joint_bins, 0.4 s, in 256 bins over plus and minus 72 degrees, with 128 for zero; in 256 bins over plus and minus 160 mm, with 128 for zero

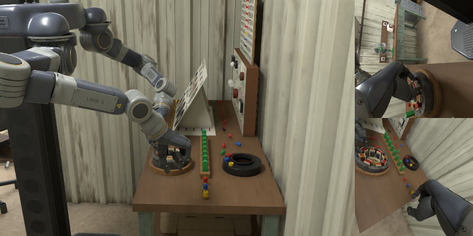R joints 84 90 -112 112 88 -33 -10, 416 -276 119, 0 0 -100, 82 58 0, 13, tips 15 27 124, 15 67 126, 6 43 74, -10 40 66, -21 39 60. L joints 51 60 -111 105 94 -44 -105, 351 -4 61, 41 -42 -81, 71 70 0, 8, tips 14 -30 124, 15 -61 125, 6 -45 63, -10 -43 56, -22 -42 51. Torso joints 560. Base. Camera 489 -1177 583, -6 94 -33, 100 6 -1

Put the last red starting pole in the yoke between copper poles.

128 128 128 128 128 128 128 33 128 128 128 128 128 128 128 128 128 128 128 128 128 128 128 128 128 128 128 128 128 128 37 127 138 130 127 119 130 128 128 128 128 128 128 128 128 128 128 128 128 128
